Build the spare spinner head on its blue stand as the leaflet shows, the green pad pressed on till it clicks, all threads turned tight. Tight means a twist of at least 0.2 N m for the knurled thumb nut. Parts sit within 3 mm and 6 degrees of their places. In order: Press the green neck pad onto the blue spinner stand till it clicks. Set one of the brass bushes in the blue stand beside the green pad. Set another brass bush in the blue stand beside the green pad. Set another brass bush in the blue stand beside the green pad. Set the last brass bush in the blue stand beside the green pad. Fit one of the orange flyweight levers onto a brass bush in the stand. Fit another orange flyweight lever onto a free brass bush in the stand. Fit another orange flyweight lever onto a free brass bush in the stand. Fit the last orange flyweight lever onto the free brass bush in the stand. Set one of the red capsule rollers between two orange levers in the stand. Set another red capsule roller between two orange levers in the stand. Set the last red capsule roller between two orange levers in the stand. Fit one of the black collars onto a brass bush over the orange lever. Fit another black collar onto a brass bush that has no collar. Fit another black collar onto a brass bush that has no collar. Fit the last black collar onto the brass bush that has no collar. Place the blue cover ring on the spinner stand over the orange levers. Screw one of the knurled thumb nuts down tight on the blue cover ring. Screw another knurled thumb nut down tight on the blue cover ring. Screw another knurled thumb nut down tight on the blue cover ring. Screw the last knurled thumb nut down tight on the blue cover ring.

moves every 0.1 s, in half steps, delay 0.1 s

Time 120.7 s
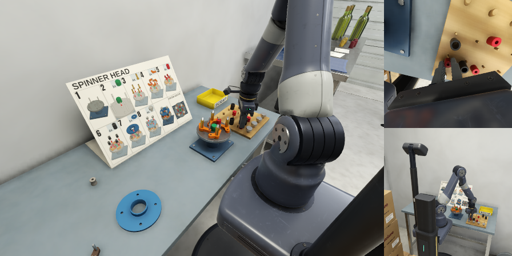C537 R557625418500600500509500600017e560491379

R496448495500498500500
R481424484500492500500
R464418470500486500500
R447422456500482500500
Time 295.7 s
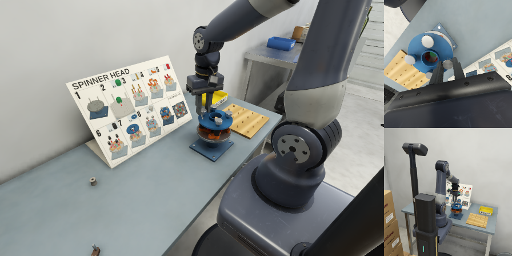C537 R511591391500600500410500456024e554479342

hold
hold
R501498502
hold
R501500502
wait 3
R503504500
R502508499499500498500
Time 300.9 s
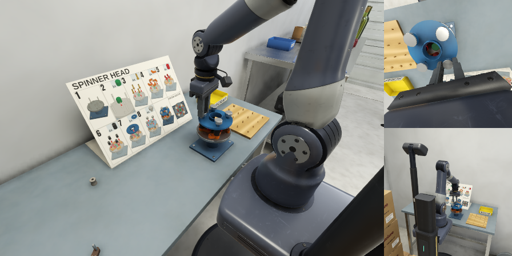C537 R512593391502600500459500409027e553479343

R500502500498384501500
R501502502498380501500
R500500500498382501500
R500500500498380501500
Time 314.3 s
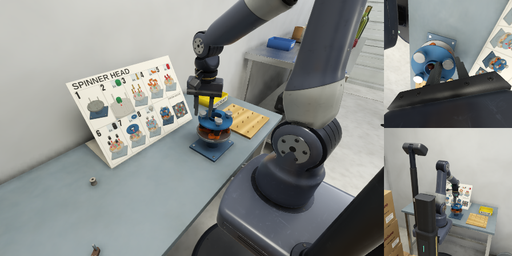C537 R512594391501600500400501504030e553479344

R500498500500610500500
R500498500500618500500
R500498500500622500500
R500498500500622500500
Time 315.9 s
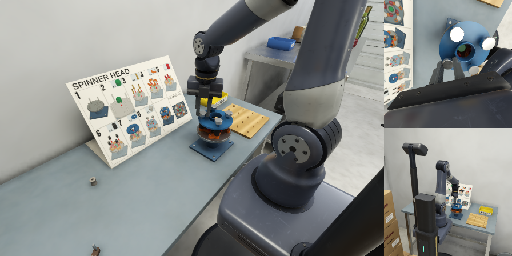C537 R511594391500600500593500464024e553479344

R500500500502620499500
R500500500502618499500
R500500500500620500500
R500500500500618500500
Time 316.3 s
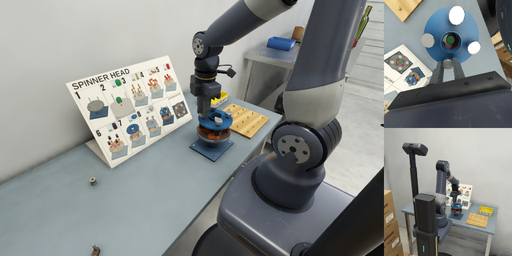C537 R511594391501600500531500405024e553479344

R500500500500620500500
R500500500502612499500
R500500500502572499500
hold
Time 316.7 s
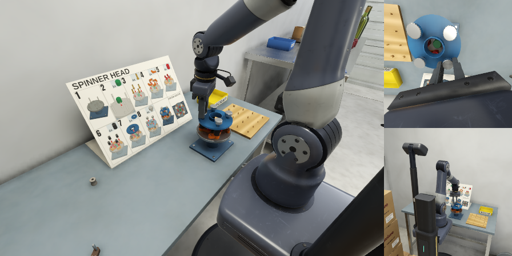C537 R511594391501600499451500413024e552479344

R500500500501504502500
hold
hold
R500500500500450500510
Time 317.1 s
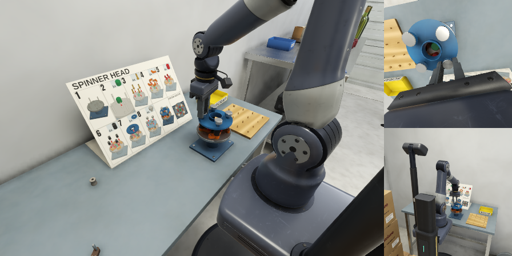C537 R511594391501600500447500415024e553479344

R500500500500400500500
R500500500500380500500
R502500499498384501500
R502500499498382501500
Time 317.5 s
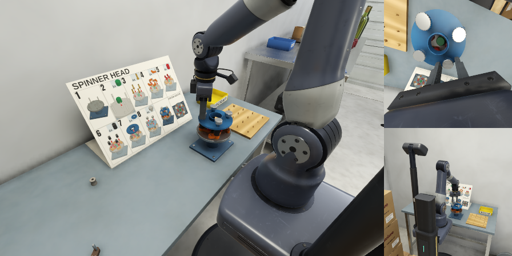C537 R511594391501600500513500401034e553479344

R501498502500380500500
R501498502500380500500
R500498500500382500500
R500500500498380501500
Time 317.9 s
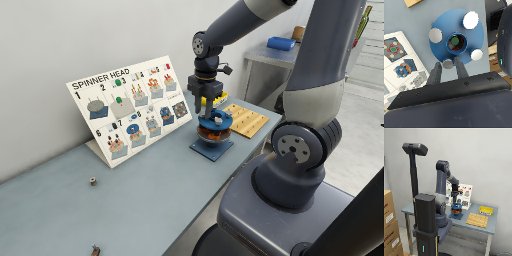C537 R511594391501600500585499448034e553479344

R500500500498380501500
R503500500500382500500
R503498500500382500500
R502498499500380500500
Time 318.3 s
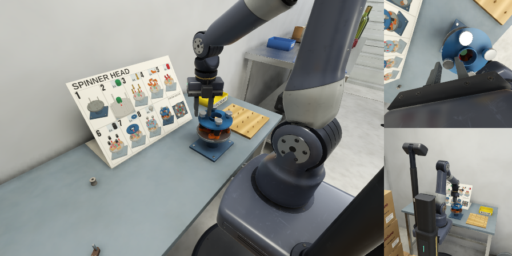C537 R511594391500600500594500534034e553479344

R500500500500382500500
R500500500500380500500
R501500502500382500500
R503500500500382500500
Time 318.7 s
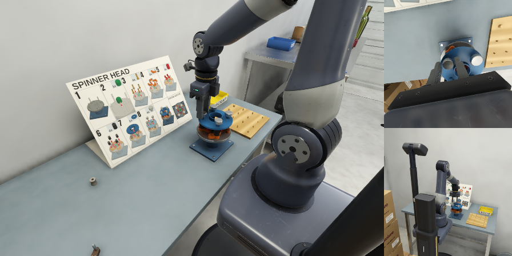C537 R511594391500600500533500594034e553479344

R502500499500382500500
R500500500500382500500
R501498502500380500500
R501498502500380500500
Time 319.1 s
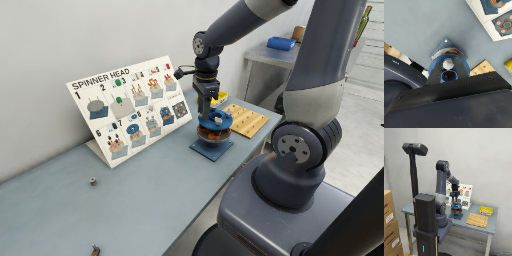C537 R511594391500600500448500585034e553479344

R502500499500380500500
R502500499500384500500
R501500502500396500465
R501500502500476500500
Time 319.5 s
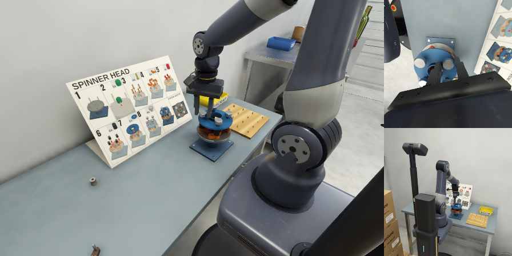C537 R512594391501600500401501514034e553479344

R500500500500560500500
R500500500500604500500
R500498500500610500500
R500498500500608500500
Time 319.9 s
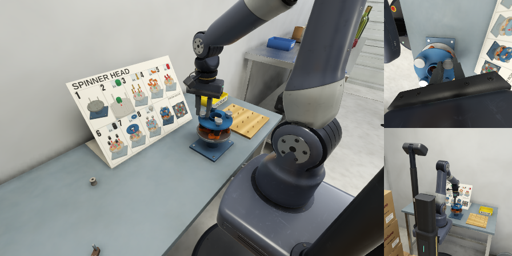C537 R512594391501600500415501553024e553479344

R500498500500610500500
R500500500500612500500
R500500500500612500500
R500500500500610500500
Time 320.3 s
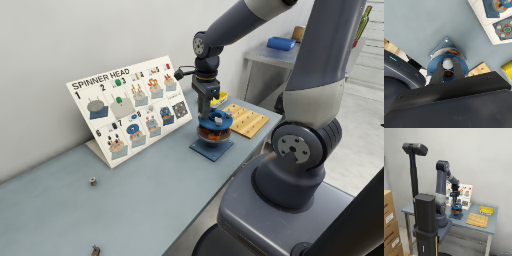C537 R512594391501600500481501598024e553479344

R500500500500610500500
R500498500500610500500
R500498500500610500500
R500498500500610500500
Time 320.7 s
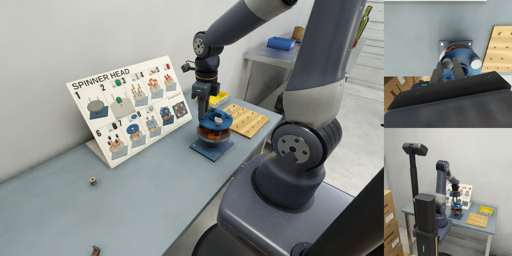C537 R512594391500600499559500581024e553479344

R498498501500608500500
R498498501502612499500
R498500501502608499500
R498500501502610499500
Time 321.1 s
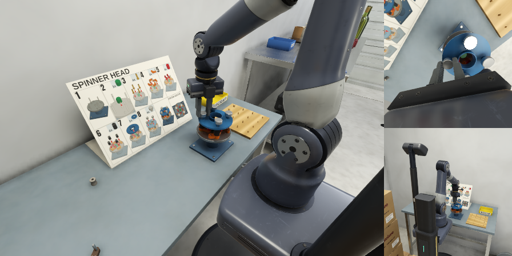C537 R512594391501600500599500512024e553479344

R500500500500610500500
R500500500502610499500
R500500500502606499500
R500500500500598500500
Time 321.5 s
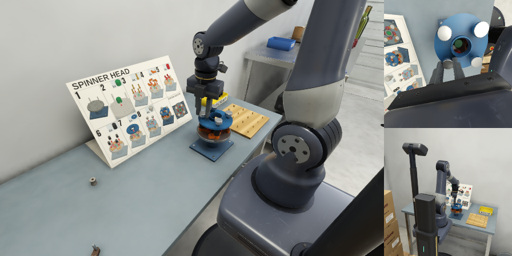C537 R511594391501600500577499436024e553479344

R500500500500586500500
R500500500500564500500
R500500500500548500500
R500500500500528500500
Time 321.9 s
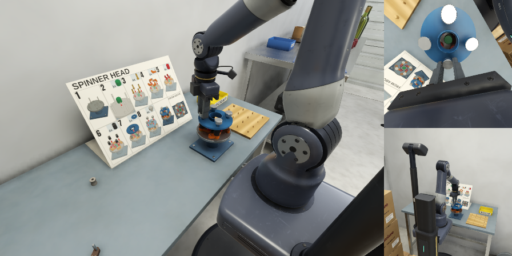C537 R511594391501600500531499405024e553479344

hold
hold
R501500502500502500512
hold
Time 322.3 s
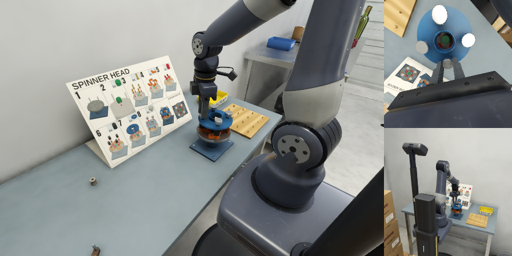C537 R511594391501600500523499403024e552479344

hold
hold
R502496499
R502480499
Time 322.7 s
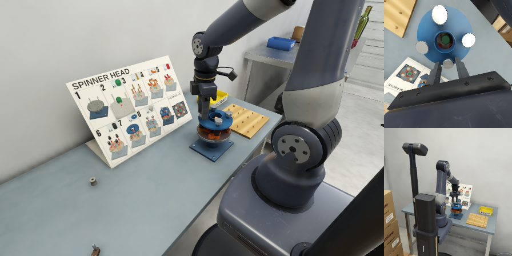C537 R511594391501600500523499403036e553479344

R502458499500498500500
R508436494
R517426486
R531426474
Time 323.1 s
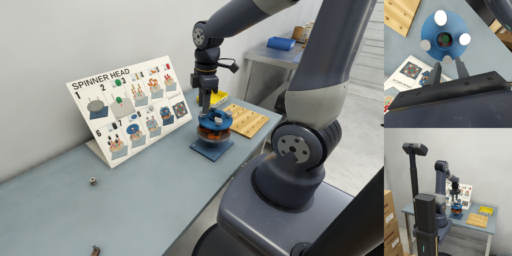C537 R512584390501600500524500403036e560478336

R543430467
R546440464
R541454468500500500500
R531466474
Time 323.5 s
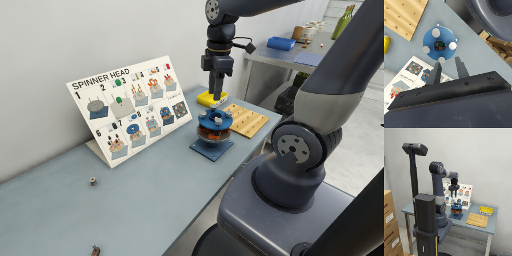C537 R521570383501600500523500403036e572478322

R521476482
R512488493
hold
hold
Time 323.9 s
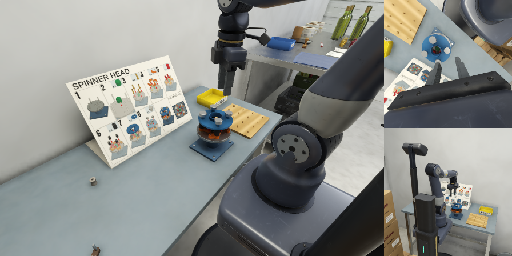C537 R525566379501600500523500403036e575479318

R500500500
hold
hold
hold
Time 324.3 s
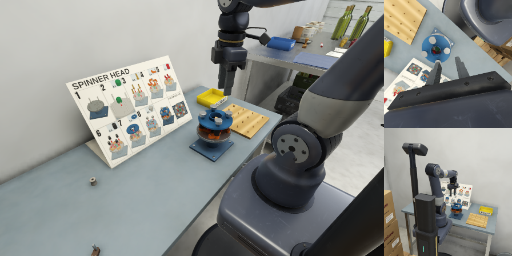C537 R525566379501600500523500403036e575479318

hold
hold
hold
hold
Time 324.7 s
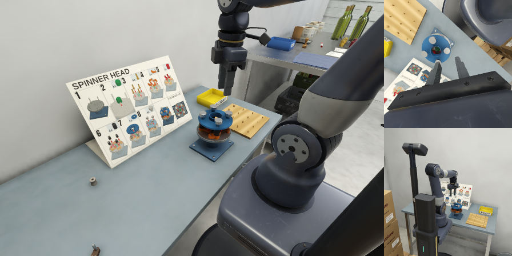C537 R525566379501600500523500403036e575479318

done
